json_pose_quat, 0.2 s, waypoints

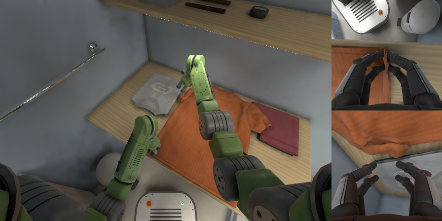R 744 -122 118, 38 6 -92, -65 73 -22, 42, tips 18 -29 146, 18 29 146, -18 28 146, -18 -29 146. L 371 75 22, -1 0 -100, 50 87 -1, 0, tips 18 4 147, 18 -12 148, -18 -9 148, -18 7 148. Base. Head 0 54. Camera 107 0 747, 58 0 -81, 0 -100 0
{"right": {"position": [0.744, -0.122, 0.118], "rotation": [0.192, -0.367, 0.909, -0.043], "gripper": 0.042, "thumb": [0.018, -0.029, 0.146], "index": [0.018, 0.029, 0.146], "middle": [-0.018, 0.028, 0.146], "ring": [-0.018, -0.029, 0.146]}, "left": {"position": [0.371, 0.075, 0.022], "rotation": [0.003, -0.256, -0.967, 0.002], "gripper": 0.000, "thumb": [0.018, 0.004, 0.147], "index": [0.018, -0.012, 0.148], "middle": [-0.018, -0.009, 0.148], "ring": [-0.018, 0.007, 0.148]}, "base": [0.000, 0.000, 0.000], "head": [-0.001, 0.950]}

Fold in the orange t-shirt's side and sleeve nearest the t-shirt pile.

{"right": {"position": [0.742, -0.122, 0.115], "rotation": [0.198, -0.301, 0.932, -0.042], "gripper": 0.035, "thumb": [0.018, -0.025, 0.146], "index": [0.018, 0.024, 0.146], "middle": [-0.018, 0.024, 0.146], "ring": [-0.018, -0.024, 0.146]}, "left": {"position": [0.371, 0.074, 0.022], "gripper": 0.001, "thumb": [0.018, -0.031, 0.120], "index": [0.018, 0.039, 0.107], "middle": [-0.018, 0.042, 0.105], "ring": [-0.018, -0.042, 0.105]}}
